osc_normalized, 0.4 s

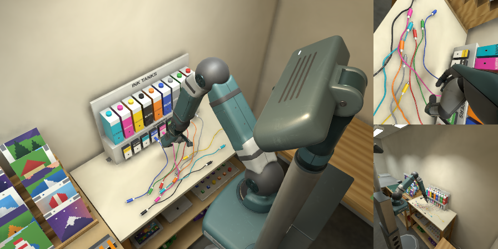R 525 -88 101, 4 -57 -82, 60 67 -44, 14, tips 18 27 107, 17 67 107, 7 43 74. Base. Camera -111 531 1197, 46 -50 -74, -73 -68 1

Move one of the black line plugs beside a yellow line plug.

[-0.230, -0.115, -0.040, 0.113, -0.134, -0.389, 0.71, 0.000, 0.000, 0.000, 0.000, 0.000, 0.000, 0.000, 0.000, 0.000, 0.000, 0.000, 0.000]
